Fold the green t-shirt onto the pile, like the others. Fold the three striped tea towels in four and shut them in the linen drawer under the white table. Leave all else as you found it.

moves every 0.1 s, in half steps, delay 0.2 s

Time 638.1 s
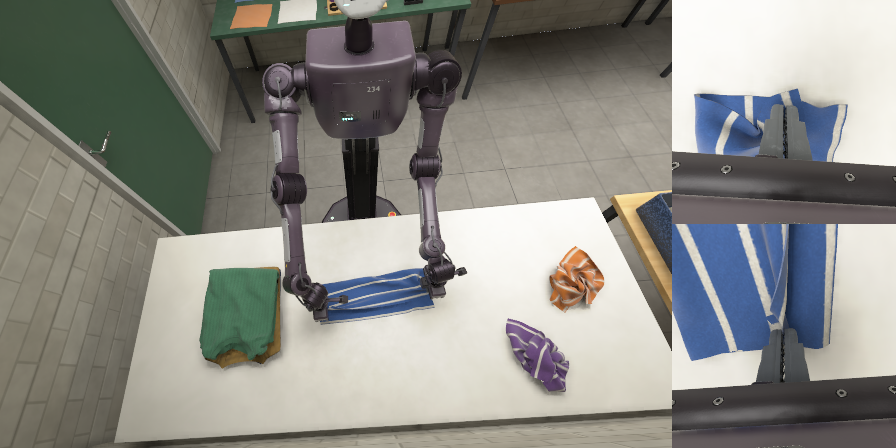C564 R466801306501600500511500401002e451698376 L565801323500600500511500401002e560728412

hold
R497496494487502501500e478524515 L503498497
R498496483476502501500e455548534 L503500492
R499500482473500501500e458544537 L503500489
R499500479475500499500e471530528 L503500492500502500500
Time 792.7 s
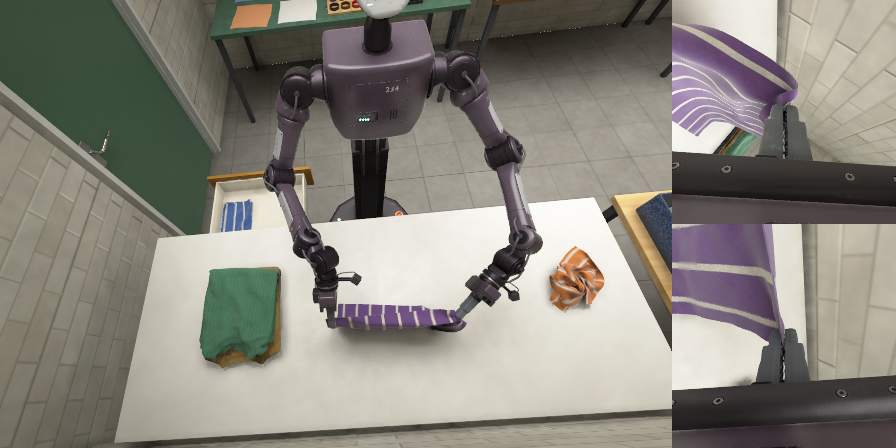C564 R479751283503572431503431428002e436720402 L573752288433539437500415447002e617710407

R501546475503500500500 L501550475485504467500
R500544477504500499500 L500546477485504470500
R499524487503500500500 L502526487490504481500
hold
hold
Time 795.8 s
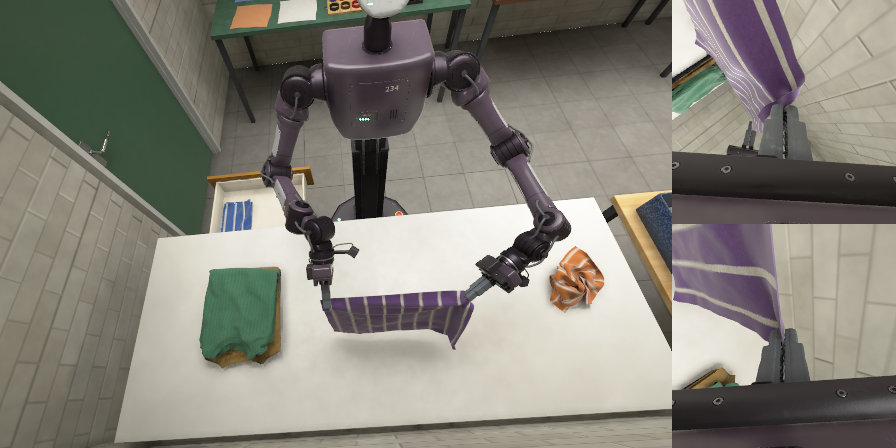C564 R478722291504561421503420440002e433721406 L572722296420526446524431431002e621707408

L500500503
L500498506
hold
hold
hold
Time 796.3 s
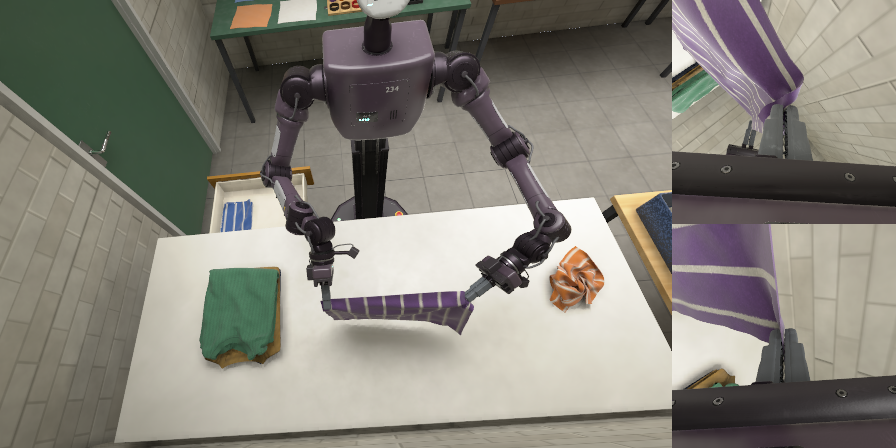C564 R478723291504560420503420440002e433721406 L572722296420526446524431432002e621707408

hold
L499498501
L499498501
L497498503
hold
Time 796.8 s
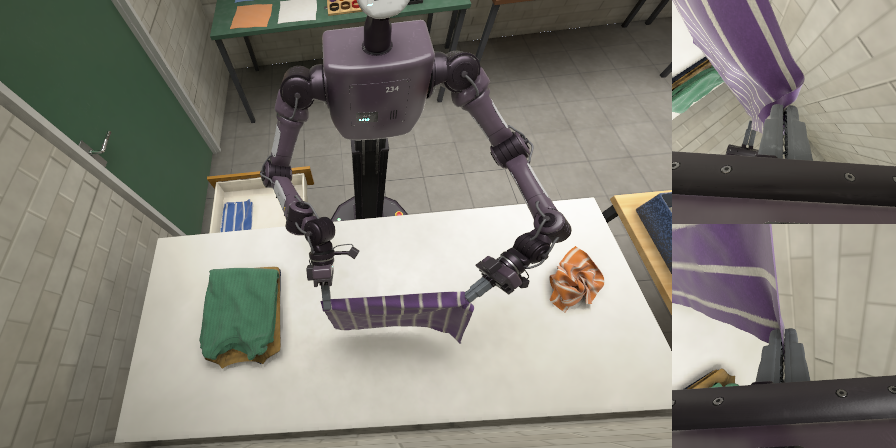C564 R478723291504561421503420440002e433721406 L572723295420526446524431431002e621707408

hold
hold
R497514506501500499500 L498516513
R498532510504500499500 L498532521
R497538511506500500500 L498536524501500501500
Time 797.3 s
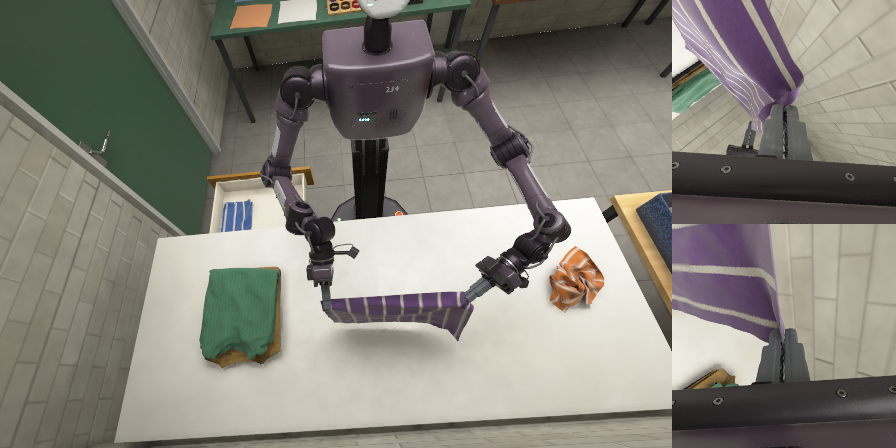C564 R478723291504561421503420439002e433721406 L572723296420526446524431432002e621707408

R497536514506500500500 L497534525
R498532524506500500500 L498532532
R496526537506500500500 L496526540
R496522545506500500500 L498522544
R496522545507500502500 L496522545e509508536
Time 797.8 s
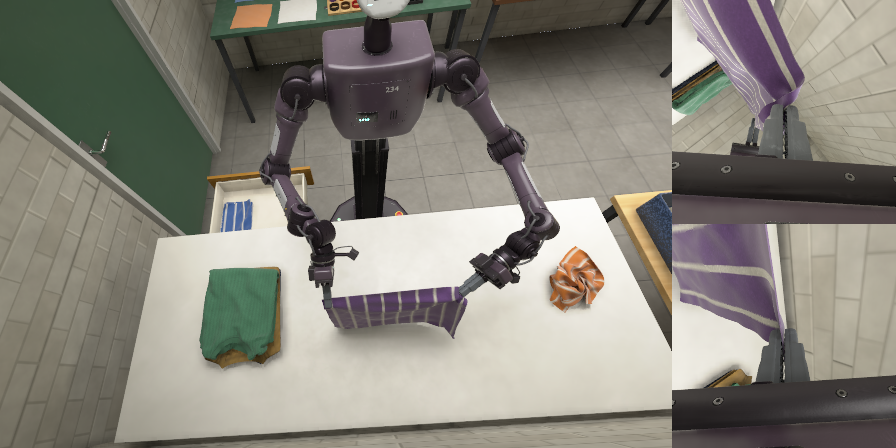C564 R478732294504565424503424435002e431722410 L572732302420526446524432431002e621711414

R496522542507500502500 L498522544
R498524541506500500500 L496524542499500499500
R496532542506500500500 L496530542495502489500
R496540545506500500500 L496538545491504479500
R496542548506500500500 L496540545489506474500
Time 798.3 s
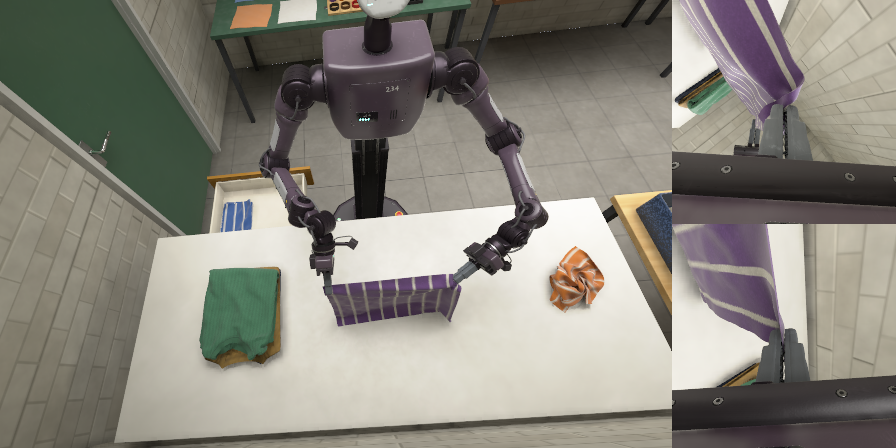C564 R477740307504569428503428431002e429724419 L571740314420527446523431432002e623714426

R496540548506500500500 L495540547489506474500
R496540545507500502500 L496540545489504474500
R496542545507500502500 L498540544489506474500
R498538541506500500500 L498538541489510474500
R496534537 L496534537491516476500
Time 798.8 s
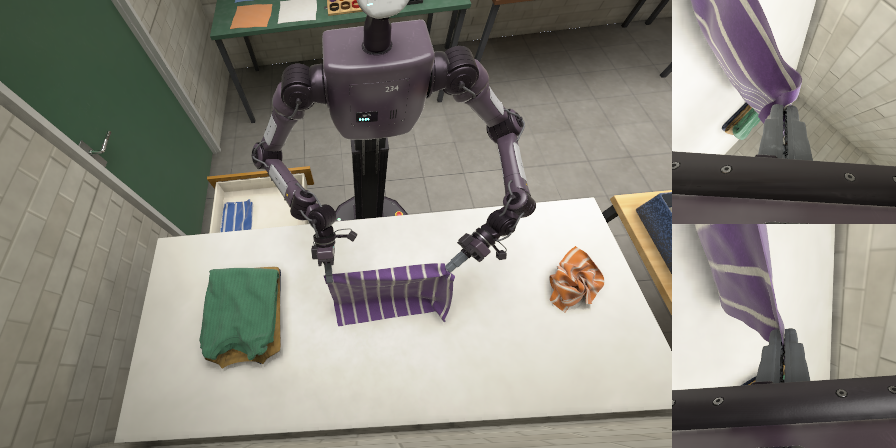C564 R477752320503574432504432426002e422722428 L570752327426540446501421439002e626713437

R498532535503500500500 L495532535492518474500
R498534535503500500500 L496532534492518474500
R498534535503500500500 L496532534493518476500
R498532535503500500500 L498530535491518476500
R498532535504500499500e491494517 L498532535491518476500
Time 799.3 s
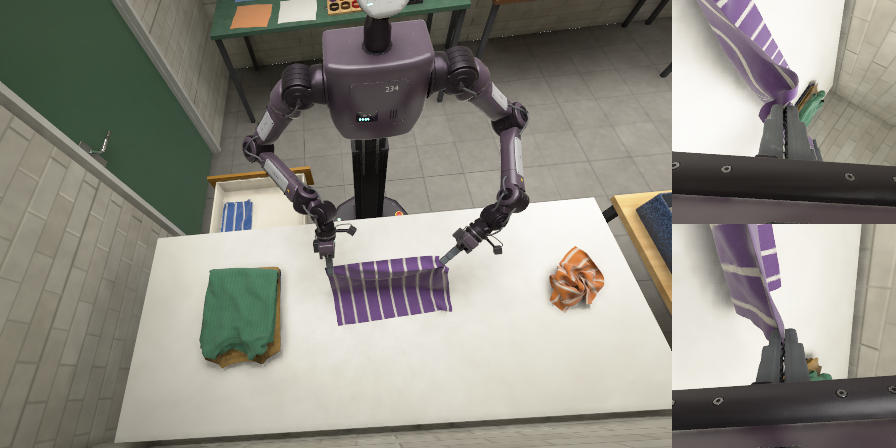C564 R476761329503576435503434425002e415717433 L570761335429552452476419447002e630710441

R498532535503500500500e493494515 L499532534492516474500
R496532537504500502500 L498532535492516474500
R496532534 L499532534492518474500
R498534535503500500500 L498532532491518476500
R496534537503500500500 L498532532493518476500
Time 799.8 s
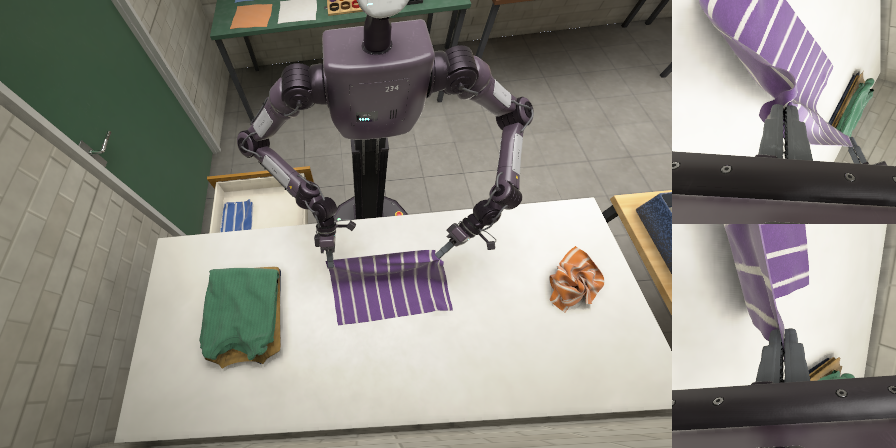C564 R475771339503578437504437422002e411714437 L570771345437566459447425461002e633706443

R498536538503500500500 L498536538496518476500
R498540541503500500500 L498538541499520473500
R498542544 L498540541502520473500
R496542545503500500500 L498542541501520475500
R498542544 L496542540501520475500
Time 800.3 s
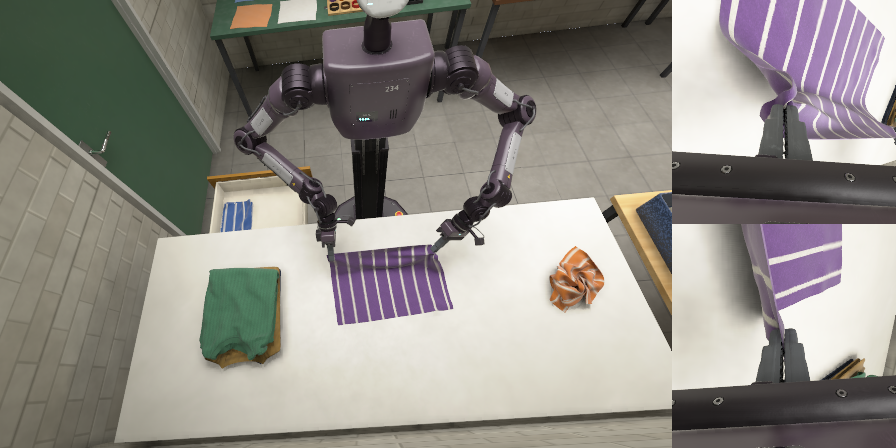C564 R475782349503579439503439421002e409711439 L569782355447578467424439476002e634704444

R498542544503500500500 L498540541502520473500
R498542544 L498540541502520473500
R498538541503500500500 L499538537501518475500
R498524527 L500522523499512484500
L500506508
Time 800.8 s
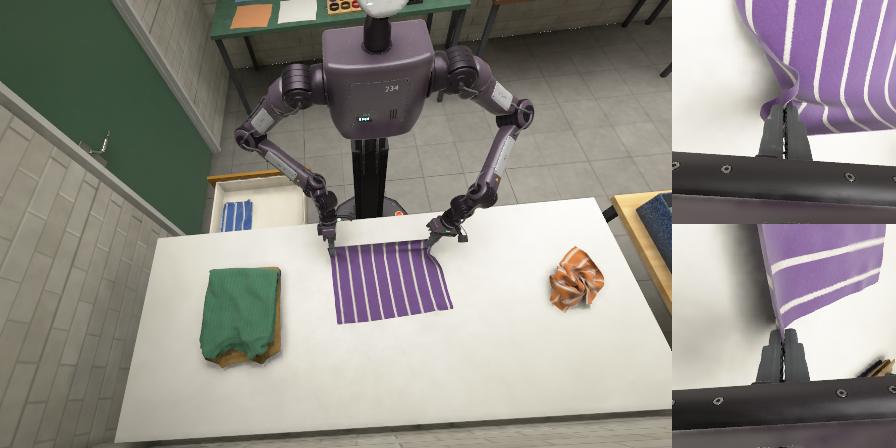C564 R475794361503581441504441419002e409711442 L568794366463590477409460492002e633706442

hold
hold
hold
hold
hold
L501500501
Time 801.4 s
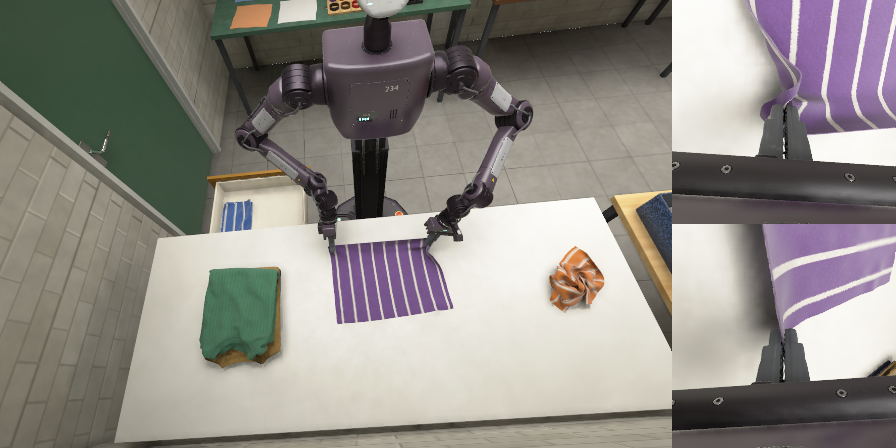C564 R474796363503581441504441419002e409711443 L568796368466591478407464495002e633707442

R500498503
hold
R499498501
hold
R498502504 L501504504504500493500
R498510507501500501500 L500512508510502485500
R498516510503500500500 L500518511513504479500
R497518508503500500500 L501520513513504476500
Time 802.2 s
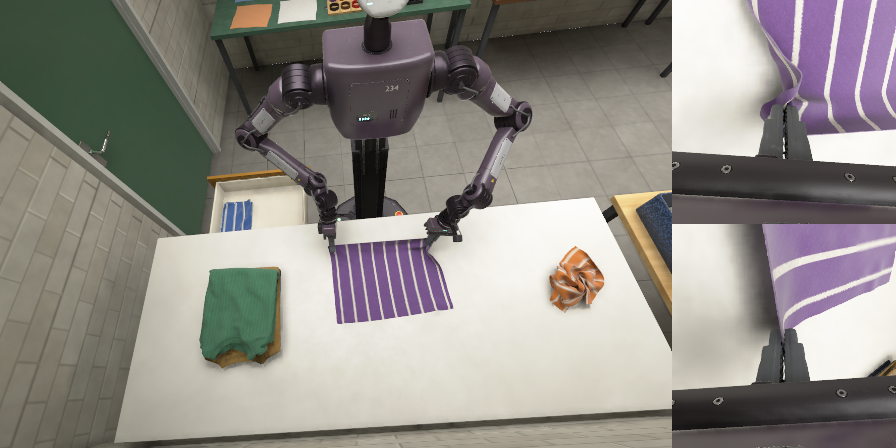C564 R474796363503581442504441419002e409711443 L569797368469593480406467494002e632707441

R498518510503498500500 L501520513513504476500
R498516510504498502500 L501520513513504476500
R498512510 L505514509512502480511
L511506506507500485500
L515500505503500486524
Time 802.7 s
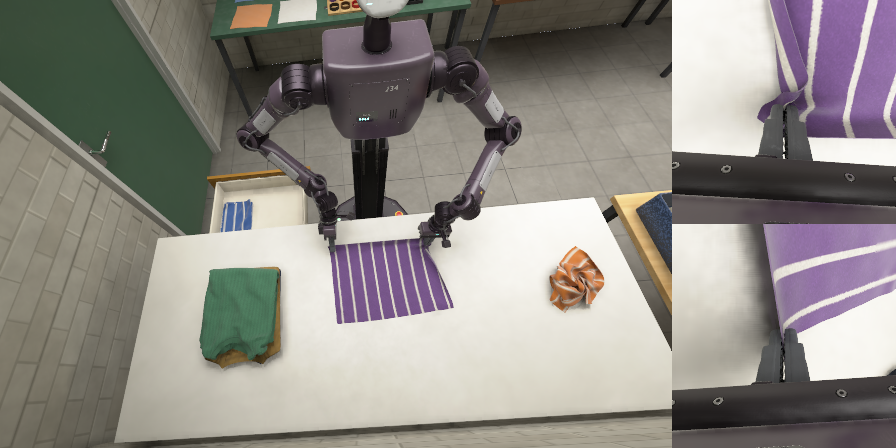C564 R474801365503583444505444417002e410712444 L569802371489599493401488495002e625714433

L517500503502500484500
L520500503502500487531
L518496502
L516496502501500499514
L514496503
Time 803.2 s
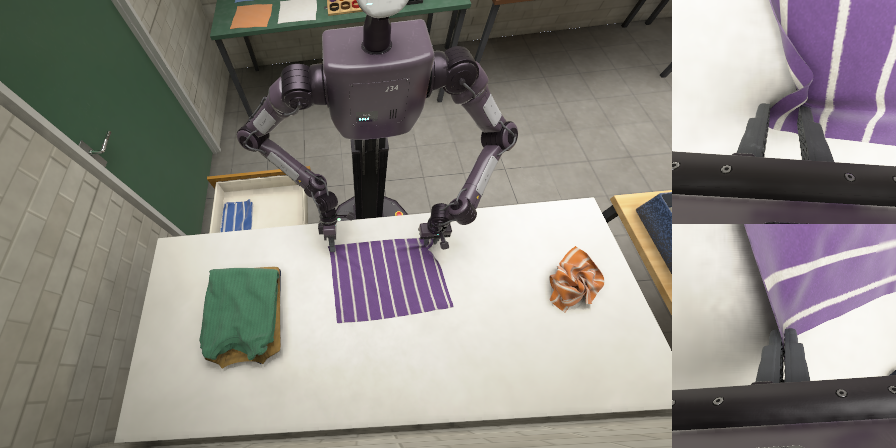C564 R474801366503583444505444417002e410713444 L572803371500600496400500495026e622716430

L511490500500508500500
L506480500501520501500
L501472501503528500500
L501470501503530500500
L500470500503530500497e510484476
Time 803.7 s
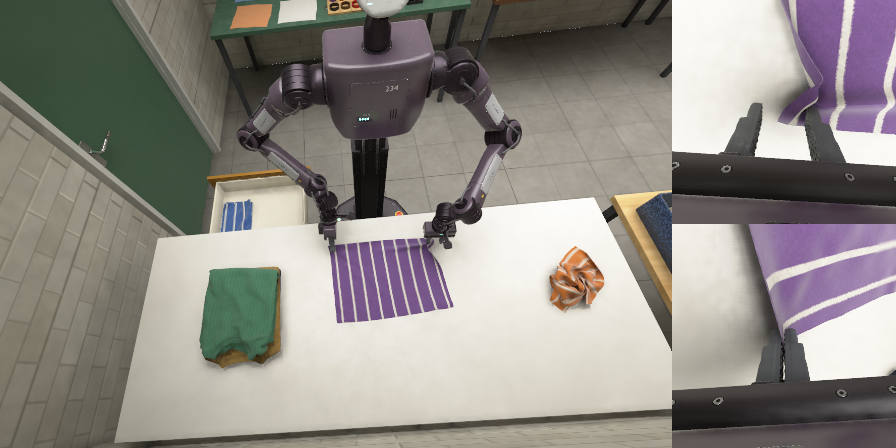C564 R474801366503583444505444417002e410713444 L576800371500600497400500502041e624714429

L501470499504530499500e513478468
L503476500501530499500e515476469
L500490503500532500500e515476475
L500498503500534500500e509482480
L499498501500536500500
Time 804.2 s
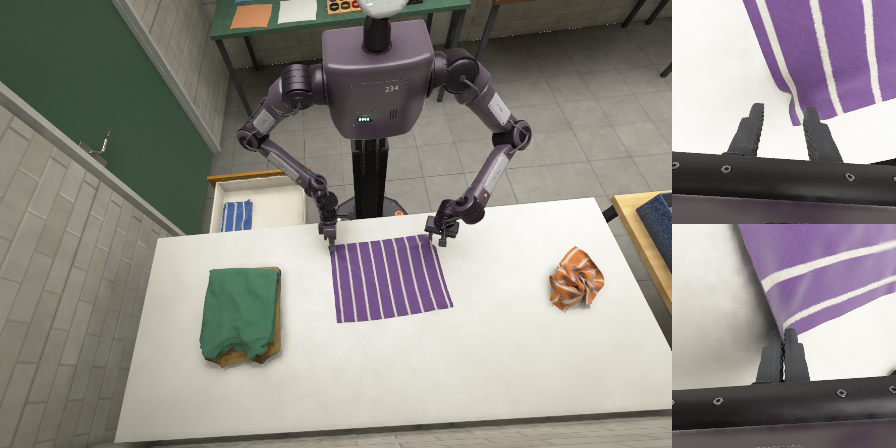C564 R474801366503583444505444417002e410713444 L576793371500600500406500534038e627709423

L499498501500534500500
L497498500500534500500
L499500501500534500500
L499500501500534500500
L499498501500534500500
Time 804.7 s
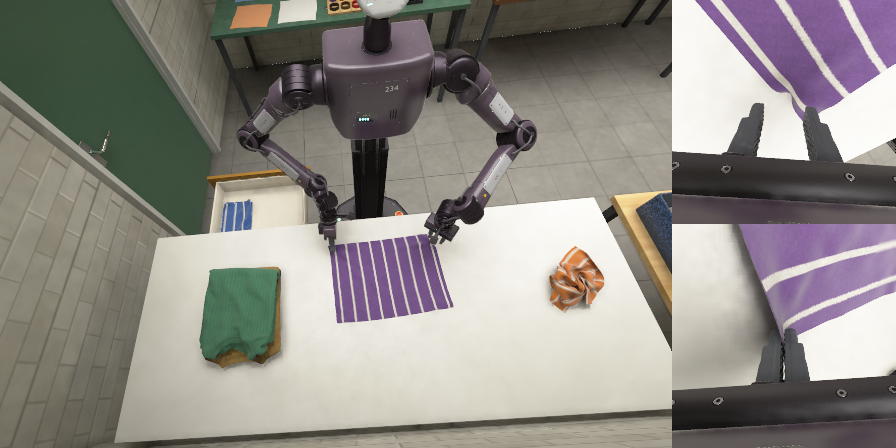C564 R474801366503583444505444417002e410713444 L576792371500600500423500563038e629706420

L499498501500534500500
L499500501500536500500
L499500501500536500500
L499498501500534500500
L499498501500534500500
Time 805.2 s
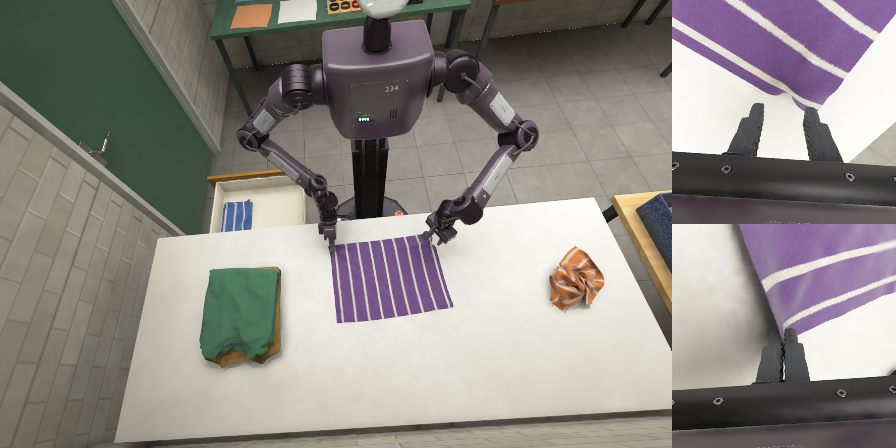C564 R474801366503583444505444417002e410713444 L576793371500600500449500586038e629705418

L499498501500534500500
L499500501500534500500
L499500501500534500500
L500498500500534500500
L500498500499526501500
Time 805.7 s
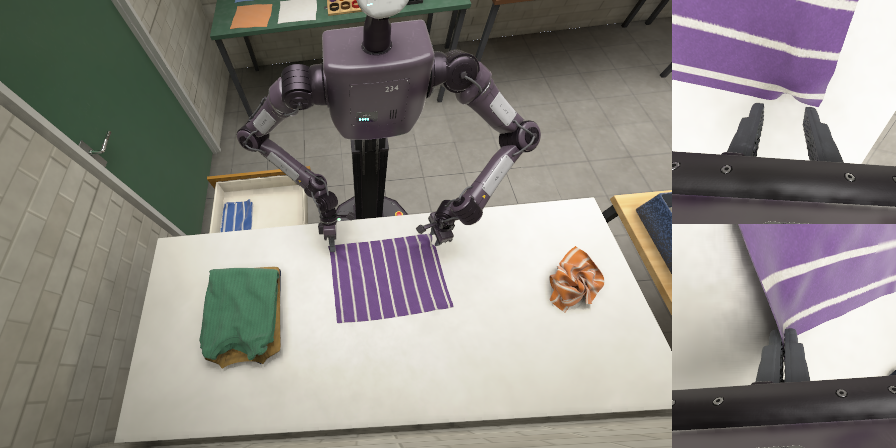C564 R474801366503583444505444417002e410713444 L575793371500600500480500598038e630704417

L500500503499512501500
hold
hold
hold
R499500501 L485528519500500497497
L472554535
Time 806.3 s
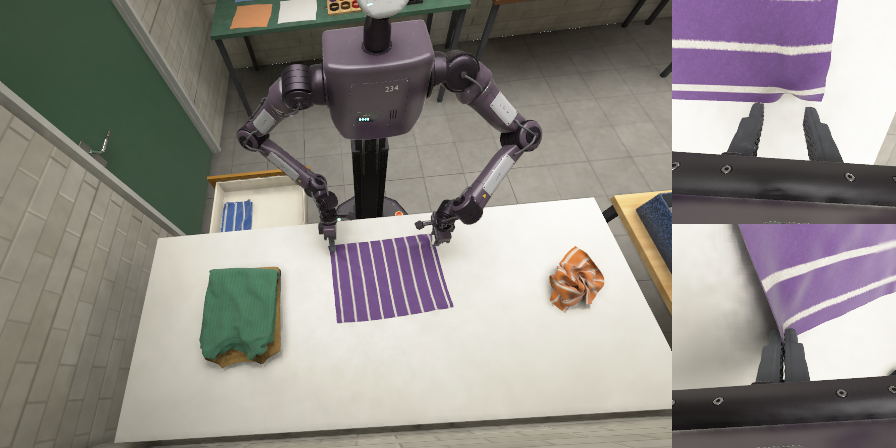C564 R474801366503583444505444417002e410713444 L575793370499600500495500600038e630703417

L480546528
L494526511
L499518501
L500518503
L499510501
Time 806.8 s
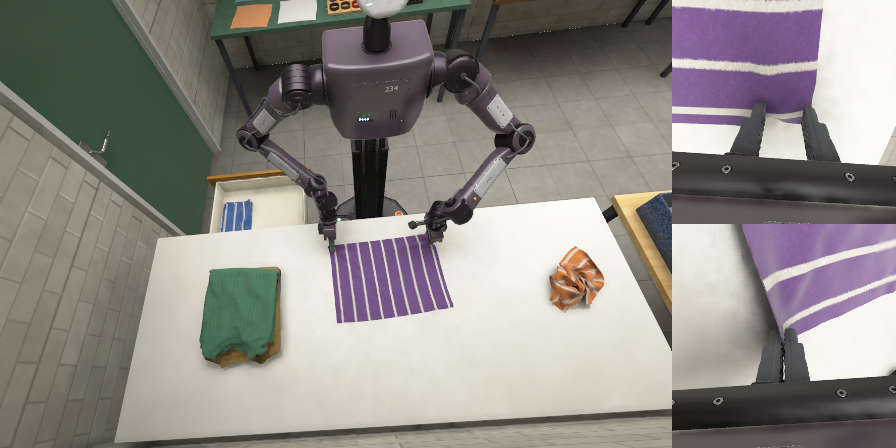C564 R474801366503583444505444417002e410713444 L572802375501600500495500600035e628707418

hold
hold
hold
L501500501
L501502501
L500504503
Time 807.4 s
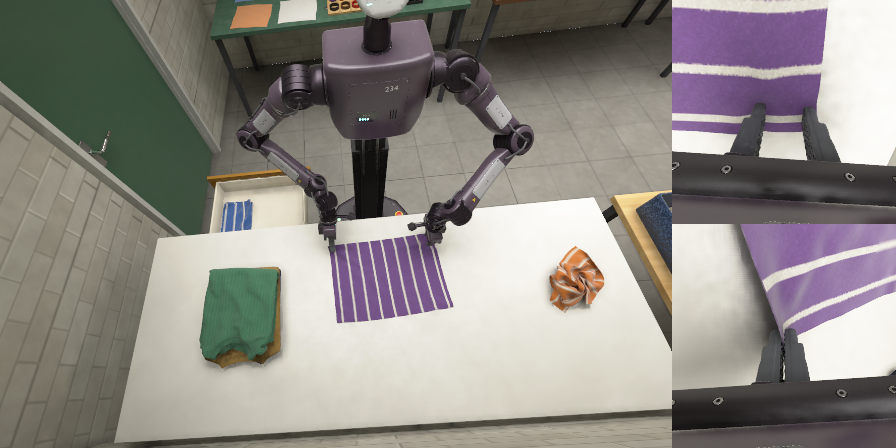C564 R474801366503583444505444417002e410713444 L571804375501600500495500600035e627708418

L500504503
L500504503
hold
hold
L500506503
hold
L500504503
L500504503500500500493
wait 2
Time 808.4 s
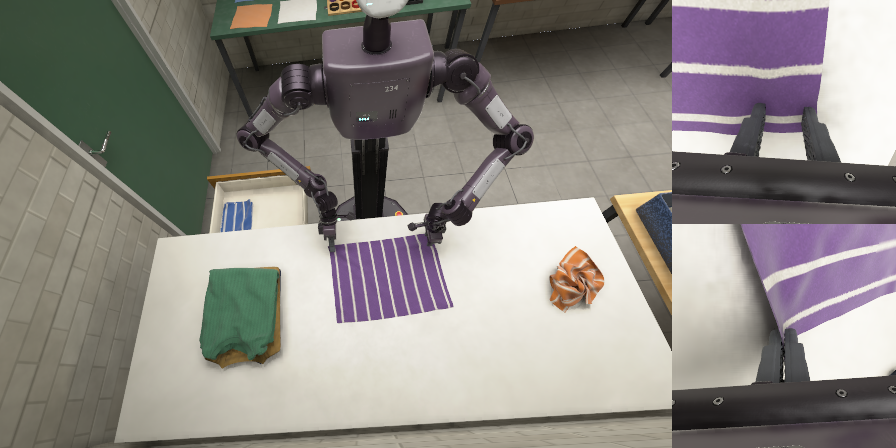C564 R474801366503583444505444417002e410713444 L572805375501600500495500600034e627708418

hold
hold
hold
L500504503500500500495
hold
hold
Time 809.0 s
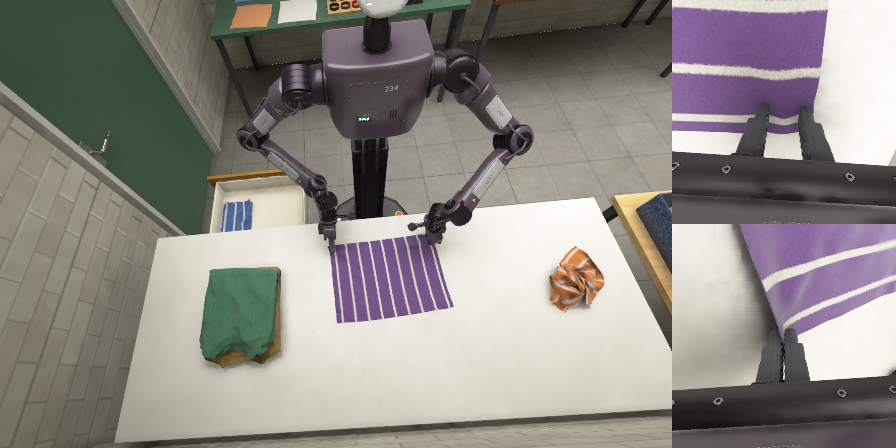C564 R474801366503583444505444417002e410713444 L571805375501600500495500600023e627708418

hold
L500504503500500500494
hold
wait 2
L500506503499500501493
hold
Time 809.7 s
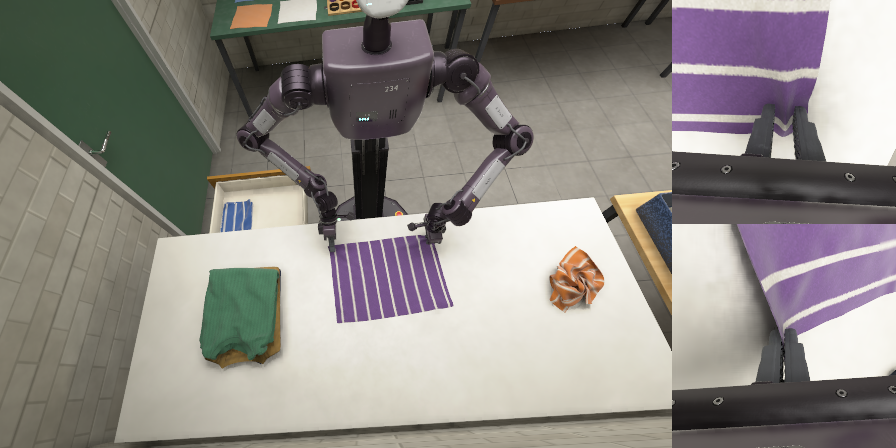C564 R474801366503583444505444417002e410713444 L571805375501600500495500600017e627708418

hold
L500504503
hold
hold
L500504503500500500496
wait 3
L501504501500500500497
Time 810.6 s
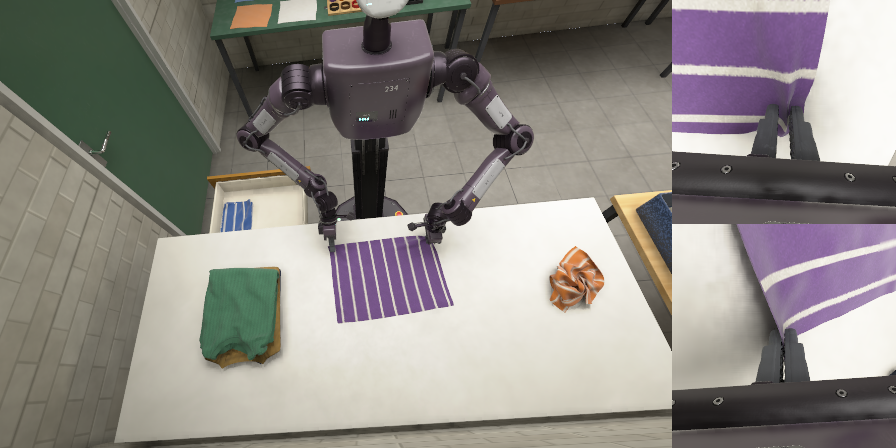C564 R474801366503583444505444417002e410713444 L571805375501600500495500600010e627708418

hold
hold
hold
R502478496503500500500 L503482497497498500500
R503458489 L504462490494498500500
R505450487504500502500 L505452487493500501500
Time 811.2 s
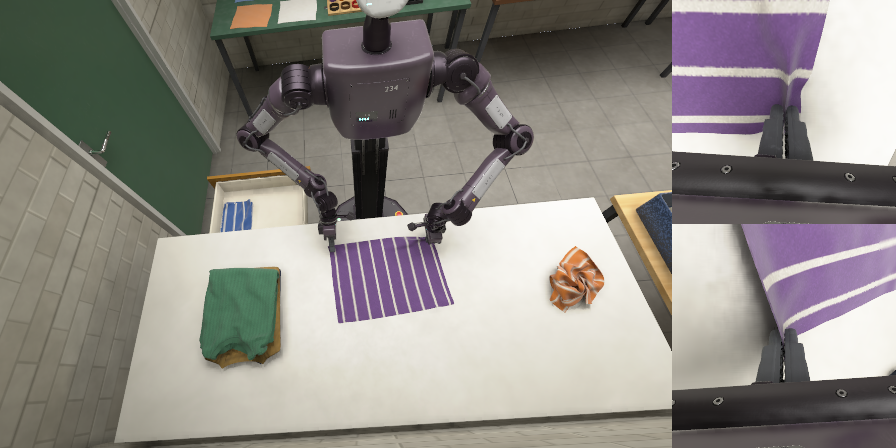C564 R474801366503583444505444417002e410713444 L571805375501600500495500600003e627708418

R503452486506500500500 L503450486493498501500
R503460477506500500500 L503456480493498501500
R505468470508498500500 L503466472494500500500
R505472465508498500500 L505470468493500498500
R505472465507500502500 L505470468492498500500
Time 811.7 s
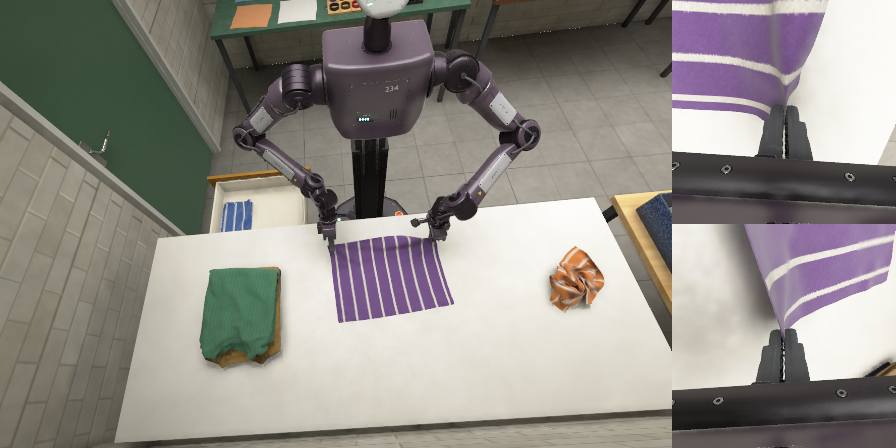C564 R475789361503585448505448415002e408710442 L572793371500600494493506600003e631704419

R504470466507500502500 L505470468492498500500
R504472466508498500500 L503472469492498500500
R504480463508498500500 L504478466
R504488458507500502500 L506484461496500498500
R505490453507500502500 L505486456
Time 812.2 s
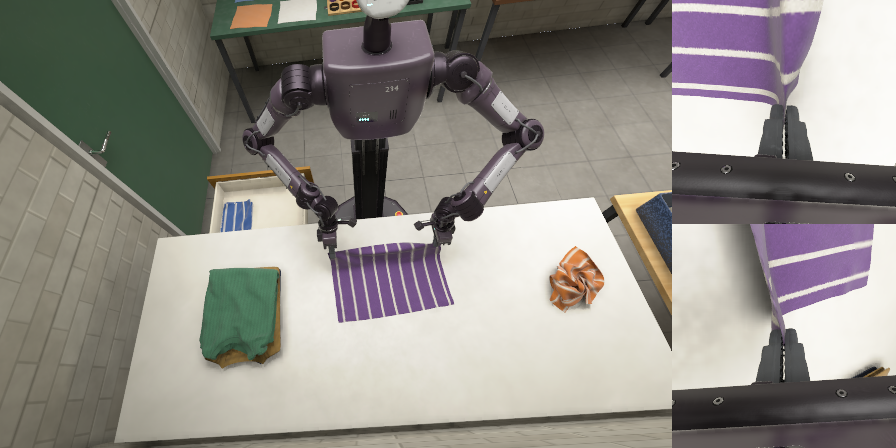C564 R476781350503589454506454411002e416718442 L574785361500599487492513599003e631702416

R505490453508498500500 L507488455497498500500
R504490455508498500500 L505488459496498501500
R505492456507500502500 L506488461
R507498455507500502500 L506494461
R505504453507500502500 L504502458
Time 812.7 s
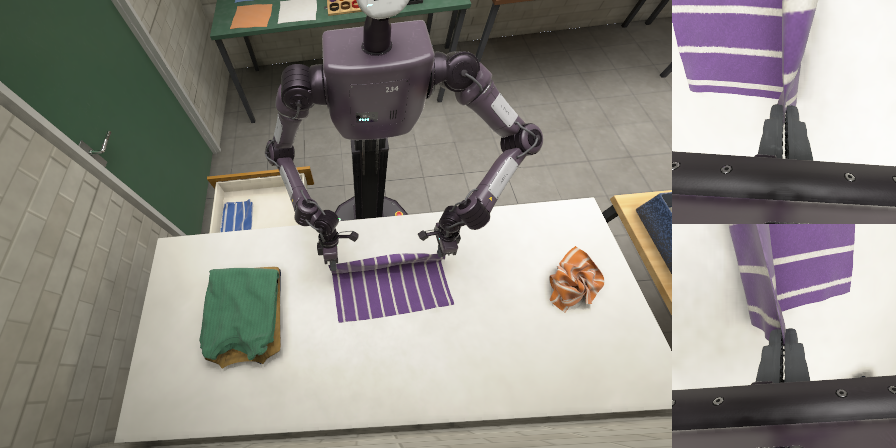C564 R477779337503592461508461408002e434728435 L575781349500599484491516598003e629702411

R504508455507498502500 L505506456501498499500
R504508455508498500500 L505506456503498500500
R504508455508500500500 L505506459
R505510456507500502500 L506508461503498500500
R505516462506498500500 L505514465506498500500
